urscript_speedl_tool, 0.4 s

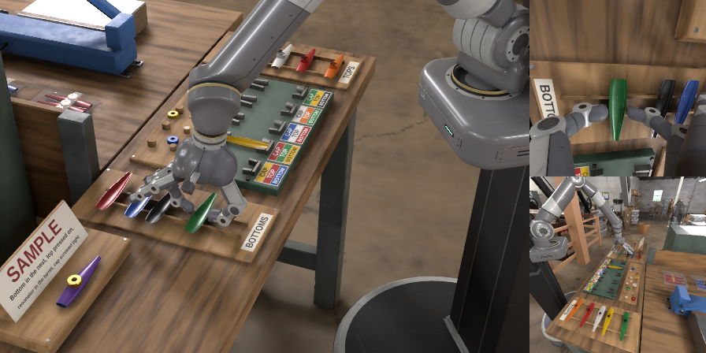R -113 970 1167, -13 99 5, -93 -13 35, 28, tips 0 -27 158, 30 124 157, 0 25 160, -30 122 159. Base. Camera 976, 0 60 80, 100 -1 0

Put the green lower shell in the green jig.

speedl(in_tool([0.000, 0.000, 0.001, 0.00, 0.00, 0.00]), a=5)
rq_move(228)
set_thumb([0.000, 0.016, 0.000])
set_index([0.000, 0.000, 0.000])
set_middle([0.000, -0.017, 0.000])
set_ring([0.000, -0.003, 0.003])
set_base([0.000, 0.000, 0.000])
